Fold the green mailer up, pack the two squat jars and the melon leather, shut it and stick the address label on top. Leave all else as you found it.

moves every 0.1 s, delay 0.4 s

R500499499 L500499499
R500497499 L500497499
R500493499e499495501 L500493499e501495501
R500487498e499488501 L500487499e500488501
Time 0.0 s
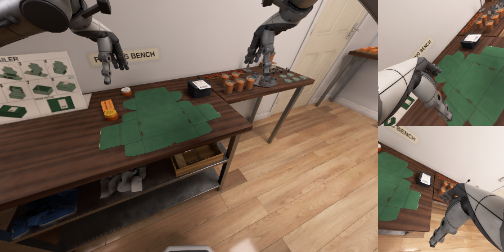C542 R555539368500600500497500600104t509490633i525612635m507613635r489613631e623529307 L443542359500600500503500400104t509510633i525388635m506387635r489387631e370527296

R500480498e499482501 L500480498e500482502
R500475498e498478502 L500475498e501479502
R500473499e497477502 L500473499e502478502
R500475499e498479502 L500475499e502479502
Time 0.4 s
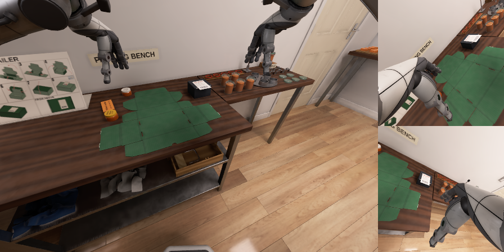C542 R555538368500600500497500600104t509490633i525612635m507613635r489613631e623530307 L443541359500600500503500400104t509510633i525388635m506387635r489387631e371527296

R500478499e499480502 L500478499e501480502
R500477499e499479501 L500478499e501479502
R500478499e499479501 L500479499e501480501
R500479499e499481501 L500479498e501481501
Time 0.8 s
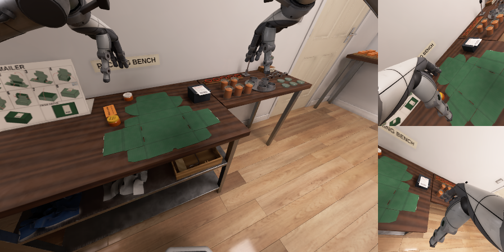C542 R555537368500600500497500600104t509490633i525612635m507613635r489613631e623529307 L443540359500600500503500400104t509510633i525388635m507387635r489387631e371527296

R500480499e499482502 L500480498e501483502
R500479499e499481502 L500479499e501482502
R500479498e499481501 L500479499e501481501
R500481498e499483501 L500481499e501483501
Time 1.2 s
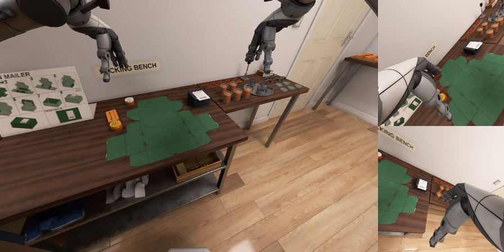C542 R555537368500600500497500600104t509490633i525612635m507613635r489613631e623529307 L443540359500600500503500400104t509510633i525388635m506387635r489387631e371527296

R500483499e499485502 L500483499e500485502
R500480499e499482502 L500480499e500482502
R499479499e499479501 L500478499e500480501
R500480498e499480501 L499480498e500481501
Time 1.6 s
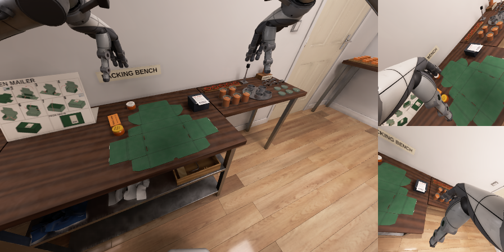C542 R555536368500600500497500600104t509490633i525612635m507613635r489613631e623528307 L443539359500600500503500400104t509510633i525388635m506387635r489387631e371526296

R500484498e500483501 L499484498e499483501
R500490499e500489501 L500490499e500489502
R500496499
hold
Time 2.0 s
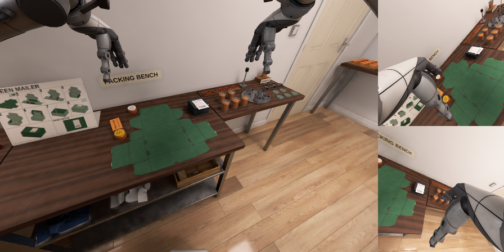C542 R555537368500600500497500600104t509490633i525612635m507613635r489613631e623528307 L443540359500600500503500400104t509510633i525388635m507387635r489387631e371526296

hold
hold
hold
B499498503
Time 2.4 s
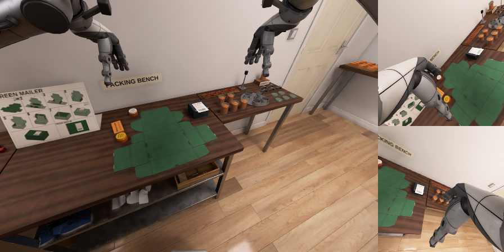C542 R555539368500600500497500600104t509490633i525612635m507613635r489613631e624529307 L443542359500600499503499400104t509510633i525388635m507387635r489387631e370527296

B497491513
B494479529
B492467546
B490458558
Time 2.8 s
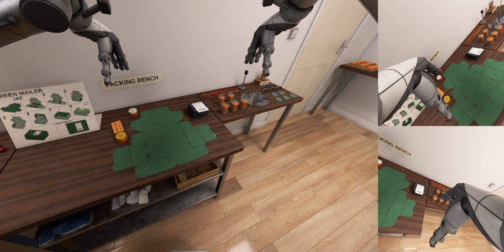C542 R555539368500600500497500600104t509490633i525612635m507613635r489613631e624529307 L443542359500600500503500400104t509510633i525388635m507387635r489387631e371527296

B488453565
B488451568
B489454565
B490460557
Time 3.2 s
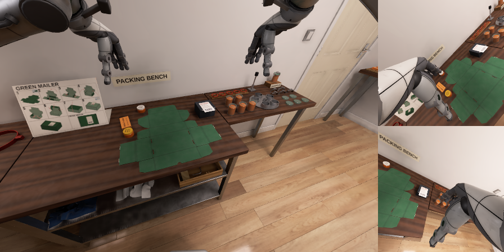C542 R556539368500600500497500600104t509490633i525612635m507613635r489613631e624529304 L443542359500600500503500400104t509510633i525388635m506387635r489387631e371527299

B492469543
B495481527
hold
hold
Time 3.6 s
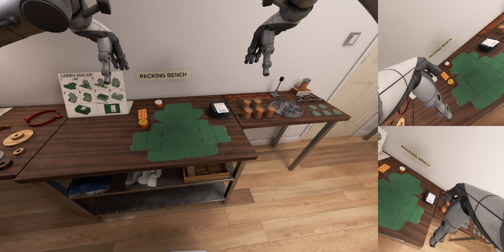C542 R555539368500600500497500600104t509490633i525612635m507613635r489613631e623529305 L443541360500600500503500400104t509510633i525388635m506387635r489387631e370527299

hold
hold
hold
hold
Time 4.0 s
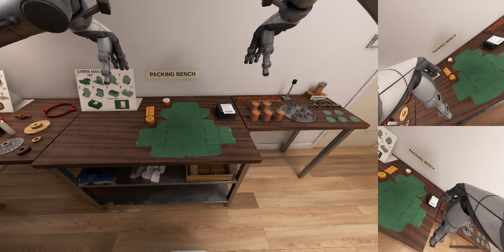C542 R555539369500600500497500600104t509490633i525612635m507613635r489613631e622529307 L443542360500600500503500400104t509510633i525388635m507387635r489387631e369527296

hold
hold
hold
hold
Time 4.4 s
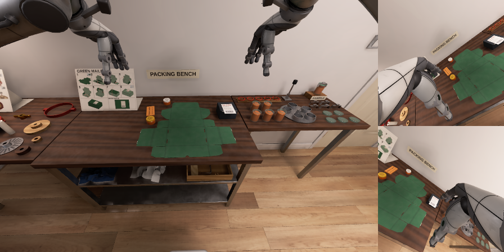C542 R555539368500600500497500600104t509490633i525612635m507613635r489613631e624529307 L443542359500600500503500400104t509510633i525388635m507387635r489387631e370527296

hold
R499499498500500501500
R496501499499501503500
R491504499498501506500e499503502
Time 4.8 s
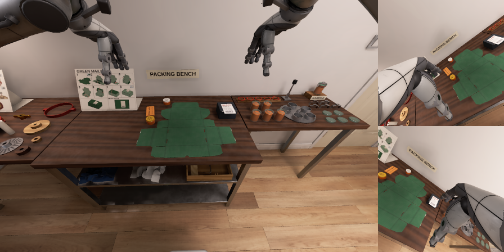C542 R555539368500600500497500600104t509490633i525612635m507613635r489613631e624529307 L443542359500600500503500400104t509510633i525388635m507387635r489387631e371527296

R484506499497502510500e499503502
R479507498496504515500e500506502
R473508497494505520500e499507503
R468508496491507524500e500510503
R464507495487509528500e499511504
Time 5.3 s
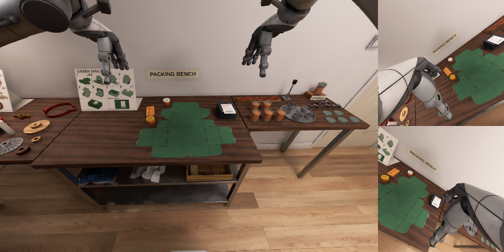C542 R552540368494600498498502600104t509490633i525612635m507613635r489613631e623530307 L443542359500600500503500400104t509510633i525388635m506387635r489387631e371527296

R461504495484512532500e499512504
R460500496480515535500e500515504
R461496497475518538500e501516503
R463492501469521541500e500515503
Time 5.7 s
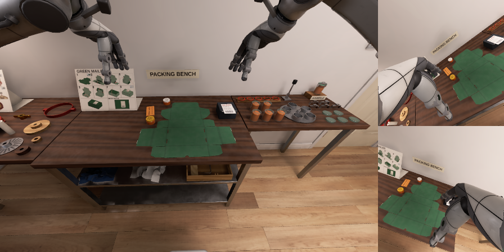C542 R539543367464593489504514599104t509490633i525612635m507613635r489613631e623532308 L443542359500600500503500400104t509510633i525388635m506387635r489387631e370527296

R468488507464523542500e500517503
R475485515458526543500e499519504
R483485525452528544500e499521504
R493488534448530545500e501522502
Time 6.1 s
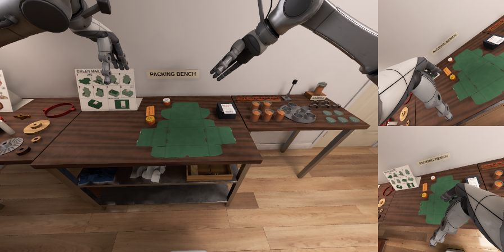C542 R520542365420556478510549587104t509490633i525612635m507613635r489613631e623537309 L443542359500600500503500400104t509510633i525388635m506387635r489387631e371527296

R504496544444531544500e502522501
R515507551440531544500e501522501
R523520557437531545500e499524502
R522536560433531547500e493527507
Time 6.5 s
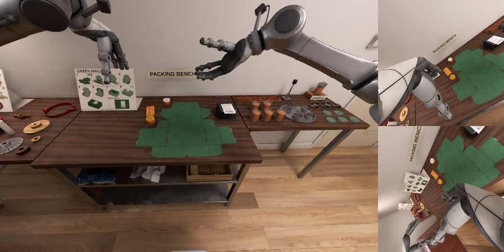C542 R509533374401489501490592537104t509490633i525612635m507613635r489613631e623543310 L443541359500600500503500400104t509510633i525388635m507387635r489387631e371527296

R515557560430531549500e486531511
R511578556428531548500
R514584549433533545500
R525563546445536540500
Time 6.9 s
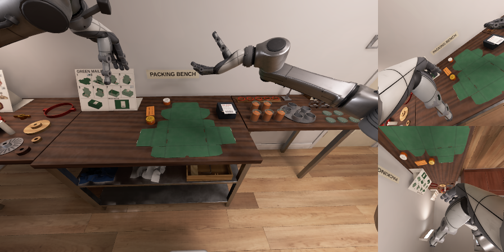C542 R517537400435464567434571474104t509490633i525612635m507613635r489613631e624552310 L443542359500600500503500400104t509510633i525388635m506387635r489387631e370527296

R534542542456538533500e481512512
R536536532460537527500e482505512
R531542518461535523500e482506511
R528548505463532519500
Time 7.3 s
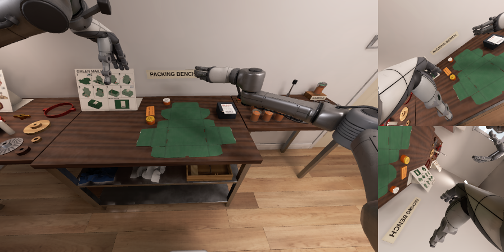C542 R525570424482525595402483486104t509490633i525612635m507613635r489613631e617563315 L443542359500600500503500400104t509510633i525388635m506387635r489387631e371527295

R530556494465530516500
R531558484467528514500e493512503
R527555478469525511500e494516500
R521548475472521508500
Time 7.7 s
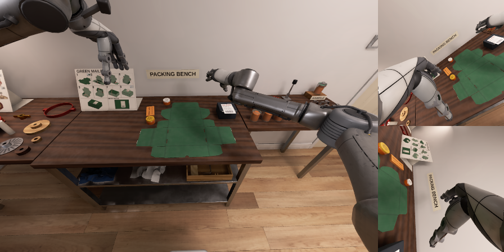C542 R542593435508578561429461559104t509490633i525612635m506613635r489613631e610567320 L443542359500600500503500400104t509510633i525388635m506387635r489387631e371527295

R515538475476517506500
R510530476481513505500
R507522480485510504500
R504514485489507502500
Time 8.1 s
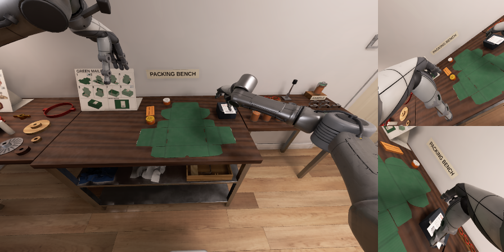C542 R552614427508597522458483589104t509490633i525612635m506613635r489613631e609571320 L443541359500600500503500400104t509510633i525388635m506387635r489387631e370527295

R502507491494504501500
hold
hold
hold
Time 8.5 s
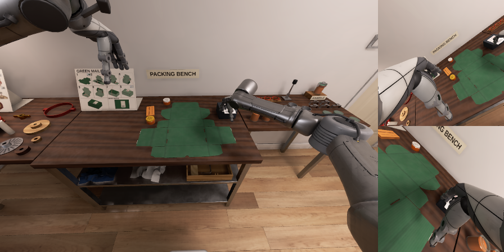C542 R556627417502600495476505597104t509490633i525612635m506613635r489613631e608573319 L443541359500600500503500400104t509510633i525388635m507387635r489387631e371527295

hold
hold
R500498498
hold
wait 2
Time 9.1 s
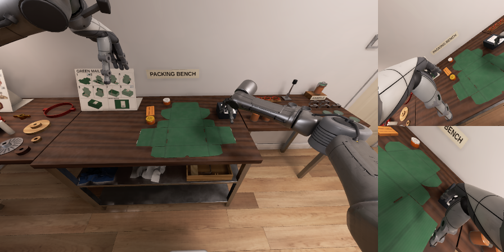C542 R556628416502600492478509597104t509490633i525612635m507613635r489613631e608574319 L443542359500600500503500400104t509510633i525388635m507387635r489387631e371527295

Rt500503501i500497501m500496500r500497500 L502517514502503500500t500497501i500503501m500503500r500504500
R501498498t501507501i500493501m500493500r500493500 L503536529503507499500t501493501i500507501m500507500r500507500
R500499499t502510500i500490500m500490500r500490500 L503546536503509499500t502490500i500510500m500510500r500510500
Rt502511500i500490500m500490500r500489500 L503546536503509499500t502489500i500510500m500511500r500510500
Rt501509499i500492499m500495500r500495500 L504545535504508499500t501492499i500508499m500505500r500505500
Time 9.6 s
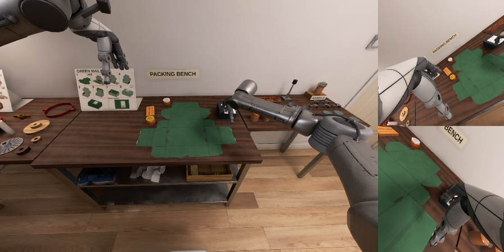C542 R556628416502600492478509597104t509490633i525612635m507613635r489613631e608574319 L443542359500600500503500400104t509510633i525388635m507387635r489387631e371527295

Rt501503500i500497500m500495500r500495500 L504544535505508499500t500497500i500503500m500505500r500505500
Rt500501500i500501500m500499500r500496500 L504545535505508499500t500499500i500499500m500501500r500504500
Rt500510500i500495500m500495500 L503545535504509499500t500490501i500504501m500505500e507530510
Rt500501500i500499500m500499500r500499500 L503545535504509499500t500498500i500501500m500501500r500501500e509529509
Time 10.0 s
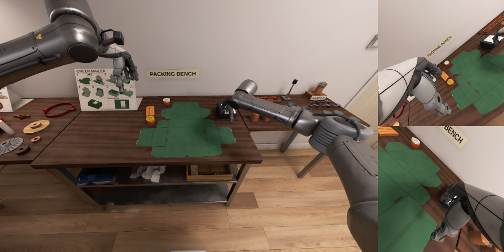C542 R556628416502600492478509597086t510500634i525602636m506603635r489603631e609574319 L444558373501600503492503400086t510500634i525398636m506397635r489397631e371539299

Rt500504500i500498500m500498500 L503545536505508499500t500494500i500503500m500502500e512529511
Rt499496500 L503545536505508499500t499504499i500500499e515531512
L503545536505508499500
L503545535504508498500
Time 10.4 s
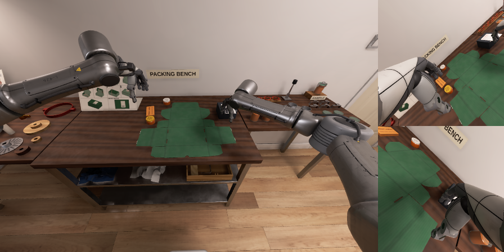C542 R556628416502600492478508597077t511506634i525598636m506599635r489597631e609574319 L446577389503600508480508402077t511495634i525401636m506402635r489402631e373552303

L503545535504508499500r500501500
L503544536505508499500
L504545536505508499500
L503545535505509499500
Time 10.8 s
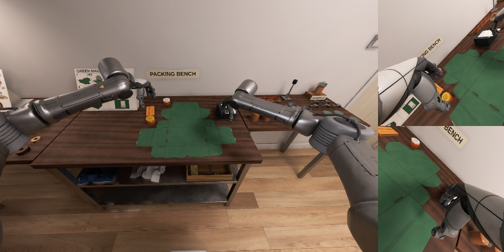C542 R556628415502600492478508597074t511507634i525596636m506597635r489597631e609574319 L447596404506599512468514406073t511493634i525404635m506403635r489402631e378563307

L503541533505508499500
L502525520
L501508507502501500500
R500498498
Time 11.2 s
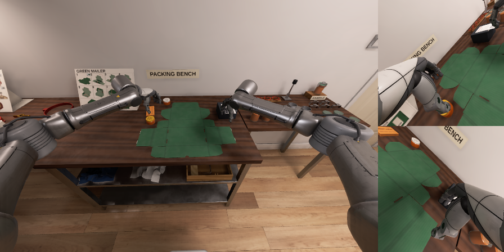C542 R556628415502600492478508597075t511506634i525596636m506597635r489597631e609574319 L449615420509598516457518412075t511494633i525404635m506403635r489403631e388573313

hold
hold
L500500499
L500500498
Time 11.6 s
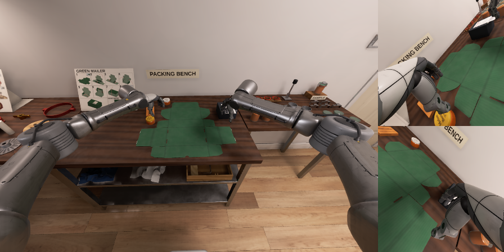C542 R556628415502600492478509597075t511506634i525596636m506597635r489597631e609573318 L450627429511598519451522416075t511495633i525404635m506403635r489403631e397577317

R500499499
hold
hold
hold
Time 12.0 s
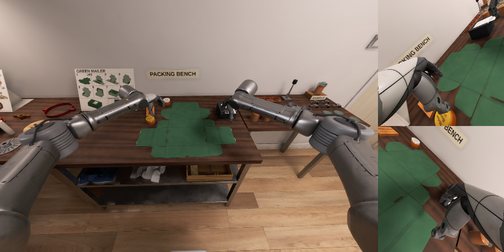C542 R556628415502600492478509597075t511506634i525596636m506597635r489597631e609574319 L450627429511597519451523416075t511495633i525404635m506403635r489403631e397578317

R490508489500507500500 L501512497
R482517480500514500500 L501526495e507511501
R482526481500513500500 L500533494
R488529489500508500500 L500531495
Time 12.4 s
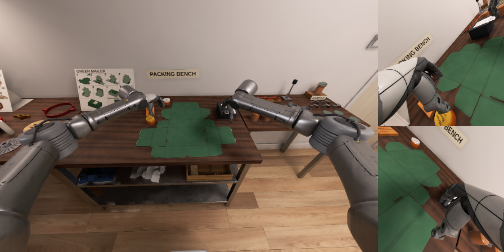C542 R556628415502600492478509597075t511506634i525596636m506597635r489597631e609574319 L450627429511597520451523416075t511495633i525404635m506403635r489403631e397578317

R494532500499504500500 L501528496
R498530510 L501523496
R500524509 L500516497
R500515504 L500511498
